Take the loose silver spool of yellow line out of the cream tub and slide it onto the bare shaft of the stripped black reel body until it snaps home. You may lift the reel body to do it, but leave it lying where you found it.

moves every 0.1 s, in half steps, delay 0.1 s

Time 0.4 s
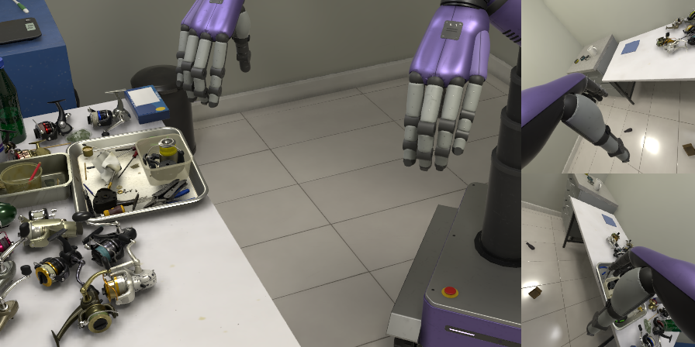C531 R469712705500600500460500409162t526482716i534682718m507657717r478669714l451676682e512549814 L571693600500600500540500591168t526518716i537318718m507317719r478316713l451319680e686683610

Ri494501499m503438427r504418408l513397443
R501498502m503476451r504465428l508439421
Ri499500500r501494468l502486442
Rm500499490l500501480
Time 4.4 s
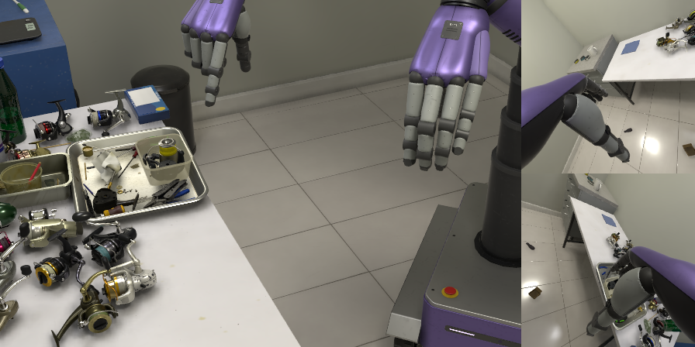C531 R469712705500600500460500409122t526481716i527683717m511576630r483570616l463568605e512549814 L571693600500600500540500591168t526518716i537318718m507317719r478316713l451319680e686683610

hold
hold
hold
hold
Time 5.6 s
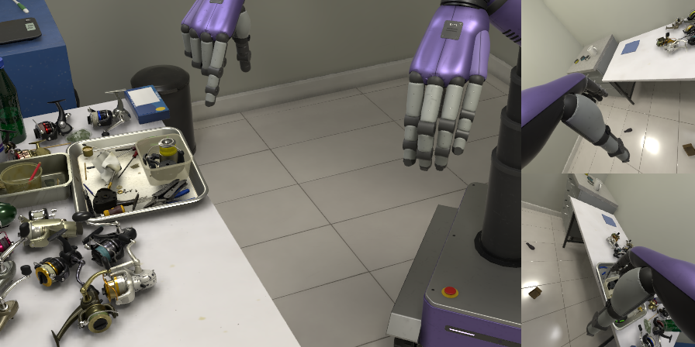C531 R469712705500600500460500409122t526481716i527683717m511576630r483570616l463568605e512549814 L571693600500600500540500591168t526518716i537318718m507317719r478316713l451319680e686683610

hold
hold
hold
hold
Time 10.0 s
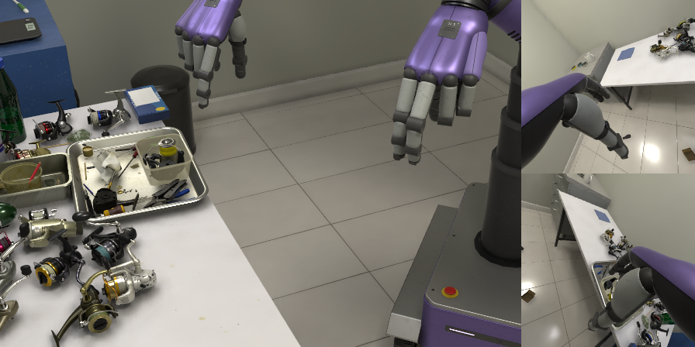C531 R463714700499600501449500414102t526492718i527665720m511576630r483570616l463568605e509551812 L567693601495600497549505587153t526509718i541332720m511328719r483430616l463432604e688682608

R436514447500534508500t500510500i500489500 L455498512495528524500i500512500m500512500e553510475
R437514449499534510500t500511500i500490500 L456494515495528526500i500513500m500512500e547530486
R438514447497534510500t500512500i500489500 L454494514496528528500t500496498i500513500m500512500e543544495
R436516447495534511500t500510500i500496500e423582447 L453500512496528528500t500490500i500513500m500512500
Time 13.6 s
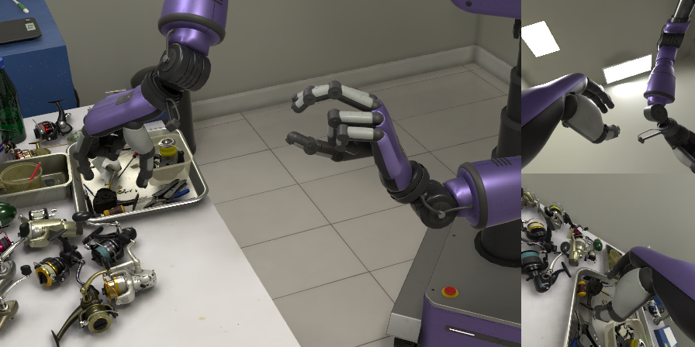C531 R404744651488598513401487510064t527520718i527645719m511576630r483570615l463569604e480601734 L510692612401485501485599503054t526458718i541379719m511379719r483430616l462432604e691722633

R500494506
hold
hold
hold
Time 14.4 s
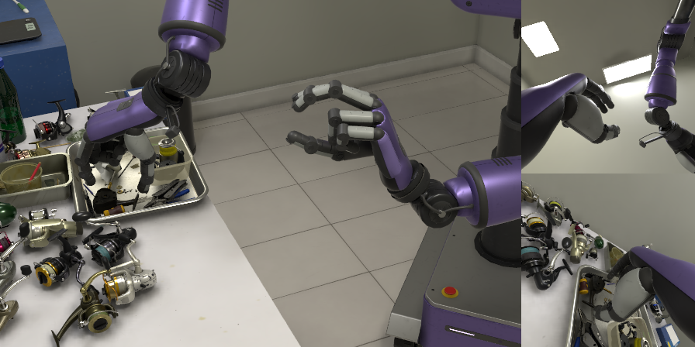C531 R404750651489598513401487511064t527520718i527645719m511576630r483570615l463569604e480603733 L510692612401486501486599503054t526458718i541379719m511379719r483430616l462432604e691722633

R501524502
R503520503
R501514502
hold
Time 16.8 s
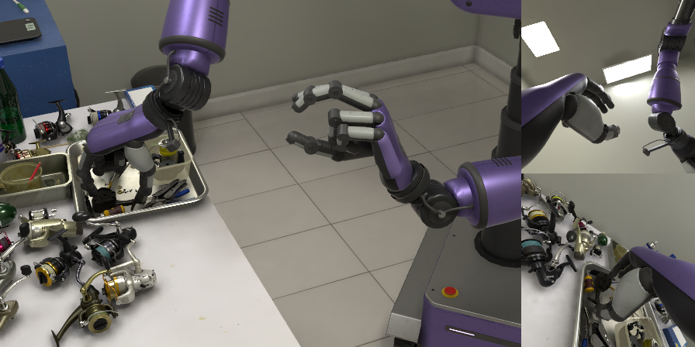C531 R403756651488598513401487511057t527525717i526639719m511577611r483573599l462573589e480608730 L510692612401485501485599503054t526458718i541379719m511379719r483430616l462432604e691722633

hold
hold
hold
hold
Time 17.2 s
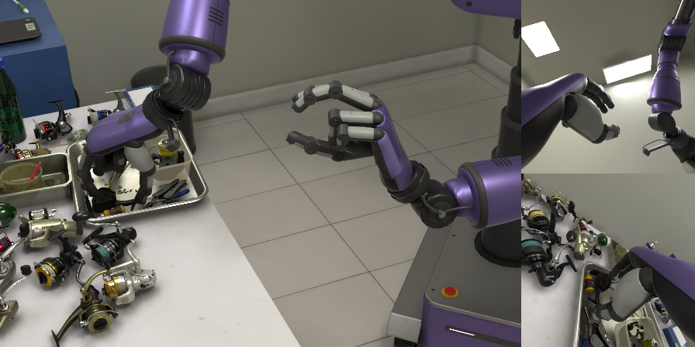C531 R403756651488598513401487511058t527525717i526639719m511579610r482575598l461573589e480608730 L510692612401485501485599503054t526458718i541379719m511379719r483430616l462432604e691722633

hold
hold
hold
hold
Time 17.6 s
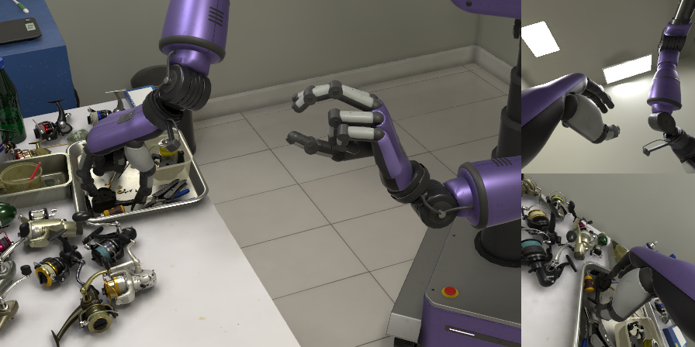C531 R403756651488598513401487511058t527525717i526639719m511579610r482575598l461573589e479608730 L510692612401485501485599503054t526458718i541379719m511379719r483430616l462432604e691722633

hold
hold
Rt501531496r500501499
hold
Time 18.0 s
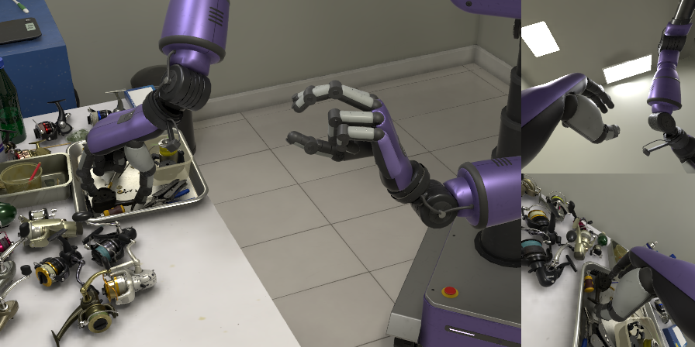C531 R403756651488598513401487511058t527525717i526639719m511579610r482575598l461573589e479608730 L510692612401485501485599503054t526458718i541379719m511379719r483430616l462432604e691722633

hold
hold
hold
hold
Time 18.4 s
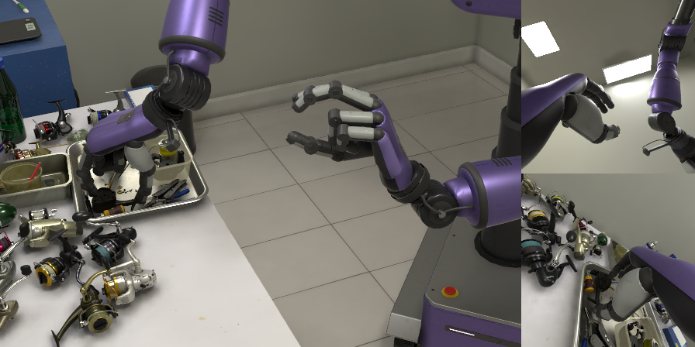C531 R403756651488598513401487511058t526525717i526639719m511579610r482575598l461573589e480608730 L510692612401485501485599503054t526458718i541379719m511379719r483430616l462432604e691722633

hold
hold
hold
hold
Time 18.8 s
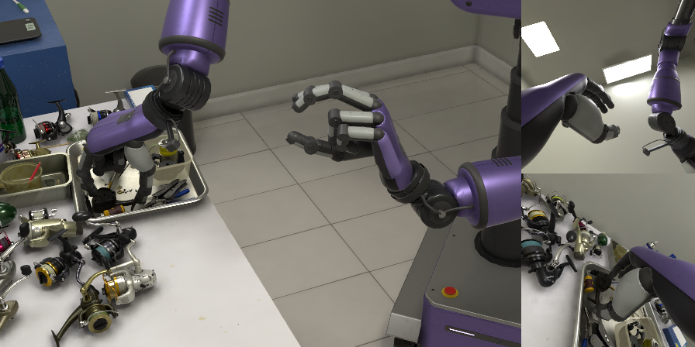C531 R403756651488598513401487511058t526525717i526639719m511579610r482575598l461573589e480608730 L510692612401485501485599503054t526458718i541379719m511379719r483430616l462432604e691722633

hold
hold
hold
hold
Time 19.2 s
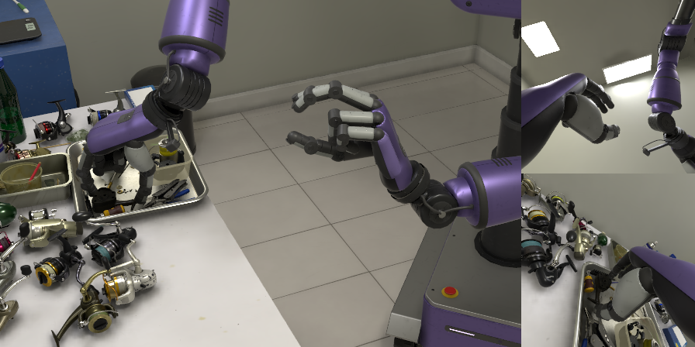C531 R403756651488598513401487511058t526525717i526639719m511579610r482575598l461573589e479608730 L510692612401485501485599503054t526458718i541379719m511379719r483430616l462432604e691722633

hold
hold
hold
hold
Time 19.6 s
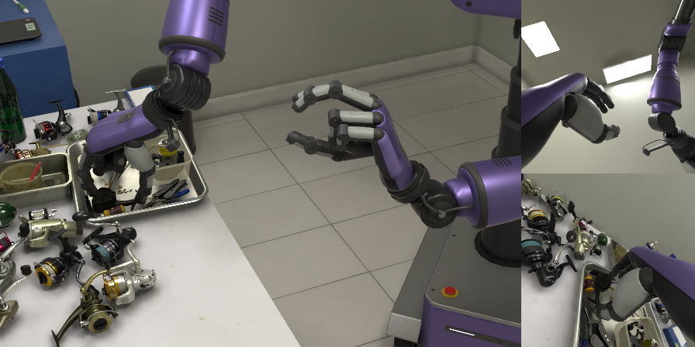C531 R403756651488598513401487511058t526525717i526639719m511579610r482575598l461573589e479608730 L510692612401485501485599503054t526458718i541379719m511379719r483430616l462432604e691722633

hold
hold
hold
hold
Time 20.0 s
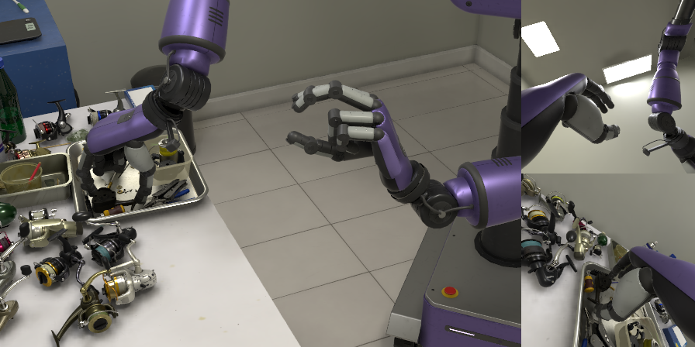C531 R403756651488598513401487511058t526525717i526639719m511579610r482575598l461573589e479608730 L510692612401485501485599503054t526458718i541379719m511379719r483430616l462432604e691722633

hold
hold
hold
hold
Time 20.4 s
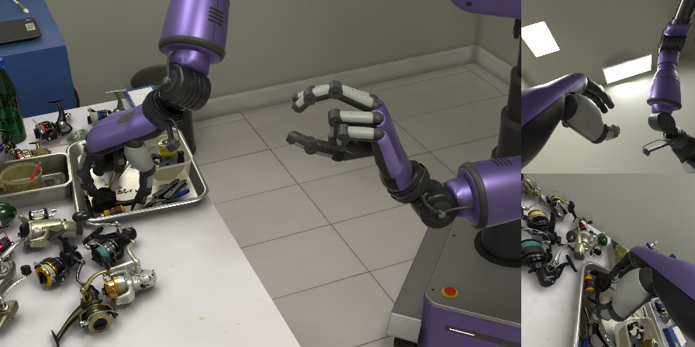C531 R403756651488598513401487511058t526525717i526639719m511579610r482575598l461573589e479608730 L510692612401485501485599503054t526458718i541379719m511379719r483430616l462432604e691722633

hold
R503492505
R505478505
R510456503
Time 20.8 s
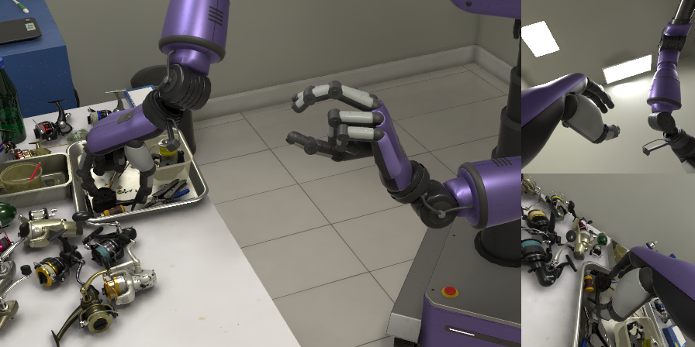C531 R403756651488598513401487511058t526525718i526639719m511579610r482575598l461573589e479608730 L510692612401485501485599503054t526458718i541379719m511379719r483430616l462432604e691722633

R515436500
R525418501e500488508
R534412497e498488514
R551416489502492499500t500531495
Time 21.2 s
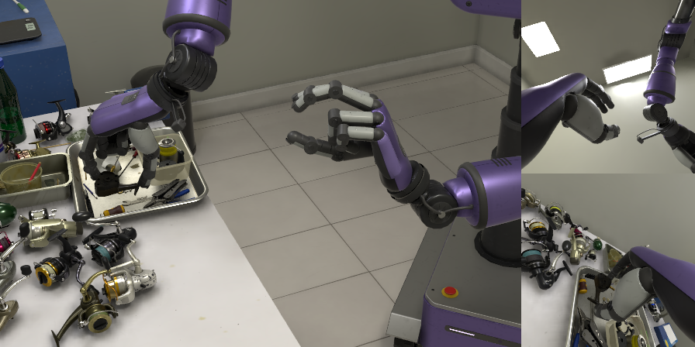C531 R407742651487598512402486511058t526525718i526639719m511579610r482575598l461573589e479601736 L510692612401485501485599503054t526458718i541379719m511379719r483430616l462432604e691722634

R566428481503482497500
R576436474502474499500
R578440472502472499500
R583444471503472497500e506488502
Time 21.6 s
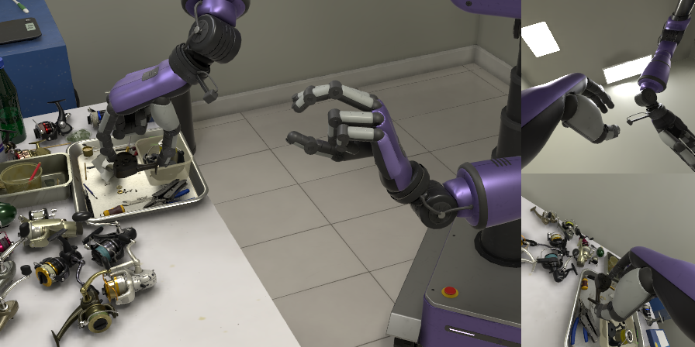C531 R421728646485598510401485496058t525525717i526639719m511579610r482575598l461573589e480592744 L510692612401485501485599503054t526458718i541379719m511379719r483430616l462432604e691722634

R583442470504472495500e495504509
R581442471504472495500
R579442470501472496500
R583442470501472496500
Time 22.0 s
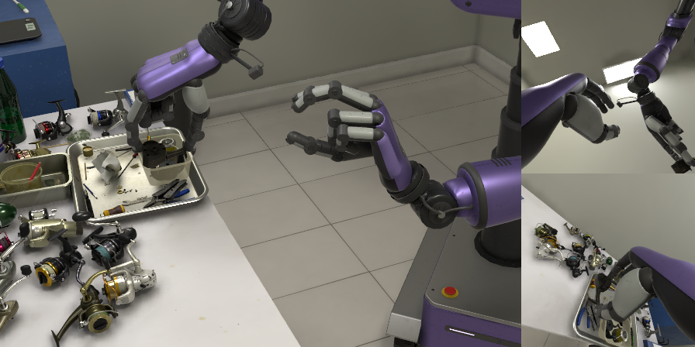C531 R438716639483598508404485475058t525525717i526639719m511579610r482575598l461573589e480587751 L510692612401485501485599503054t526458718i541379719m511379719r483430616l462432604e691722633

R583442470501472496500
R583442470501470496500
R583442470501470496500
R583440470501472496500
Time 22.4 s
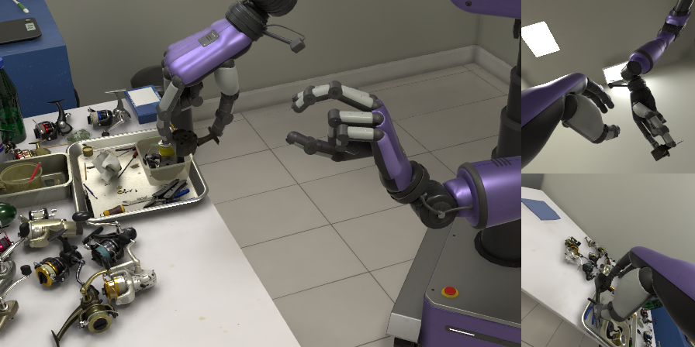C531 R455705632482598505412486455058t525525717i526639719m511579610r482575598l461573589e483580755 L510692612401485501485599503054t526458718i541379719m511379719r483430616l462432604e691722634

R583440470501472496500
R581442469499470496500e501504490
R583444471499470496500e490520493
R579452477499476498500e497512482
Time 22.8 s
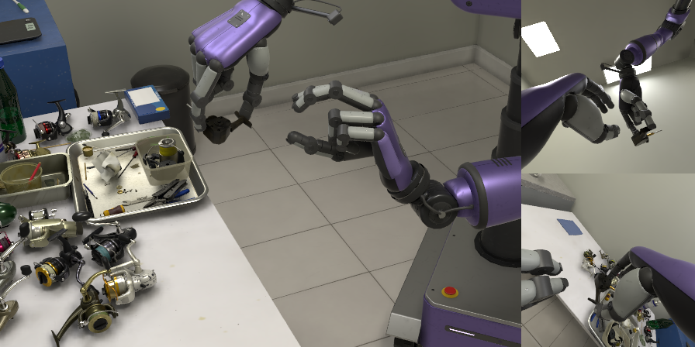C531 R473693624481598502423487437058t525525717i526639719m511579610r482575598l461573589e485576758 L510692612401485501485599503054t526458718i541379719m511379719r483430616l462432604e691722634

R578462482499480498500
R576472488499488496500
R570482495
R568490501t503531496e504514449
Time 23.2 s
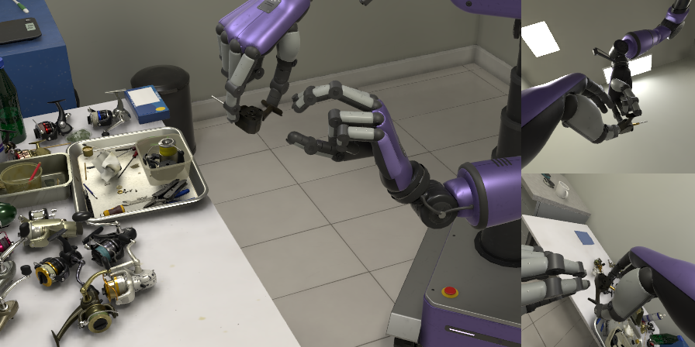C531 R488686621482598500431487429058t525525717i526639719m511579610r482575598l461573589e486574758 L510692612401485501485599503054t526458718i541379719m511379719r483430616l462432604e691722634

R564494501e495526453
R539496503e499518460
R516498502e500512469
hold
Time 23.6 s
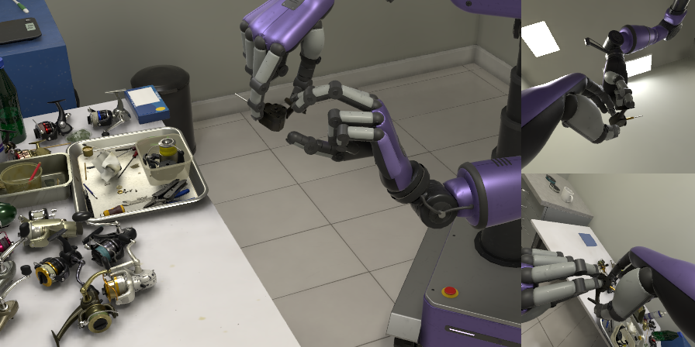C531 R499685620482598499431487429058t526525718i526639719m511579610r482575598l461573589e486575754 L510692612401485501485599503054t526458718i541379719m511379719r483430616l462432604e691722634

hold
R527500499501502498500e506512458
R553504496e502524440
R555506497500502500500e505522439
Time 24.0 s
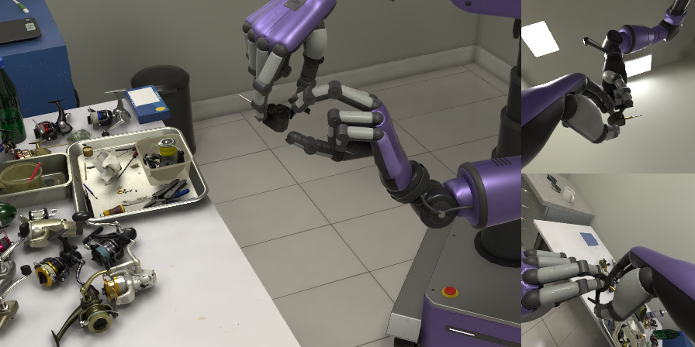C531 R502686620484599500430488429058t526525718i526639719m511579610r482575598l461573589e486576753 L510692612401485501485599502054t526458718i541379719m511379719r483430616l462432604e691722634

R536504498e508512450
R518502503
hold
hold
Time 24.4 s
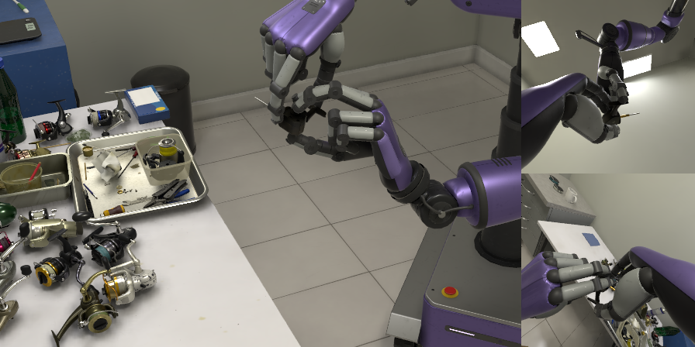C531 R509687619483599500430488430058t526525718i526639719m511579610r482575598l461573589e487577747 L510692612401485501485599503054t526458718i541379719m511379719r483430616l462432604e691722634

hold
hold
hold
R504496501
hold
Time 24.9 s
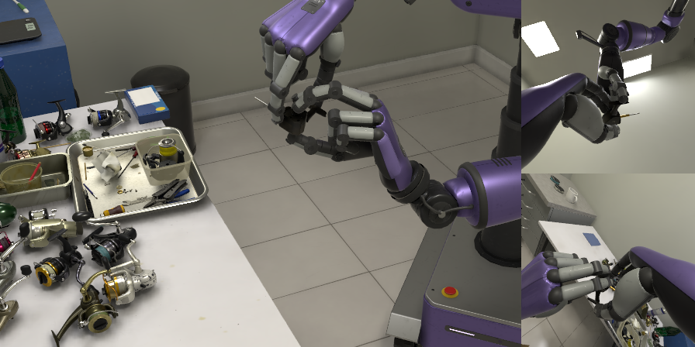C531 R509687619484599500430488430058t526525718i526639719m511579610r482575598l461573589e487577747 L510692612401485501485599503054t526458718i541379719m511379719r483430616l462432604e691722634

R502496501
hold
hold
Lt500493499i500503500m500504500
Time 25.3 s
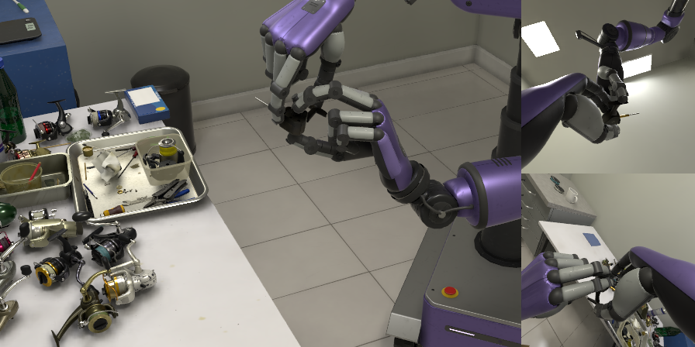C531 R509687619484599500430488430058t526525718i526639719m511579610r482575598l461573589e487577747 L510692612401485501485599503054t526458718i541379719m511379719r483430616l462432604e691722634

Li500504500m500505500
Lt500494499m500505500
Lt500496500i500504500m500505500
Li500504500m500505500
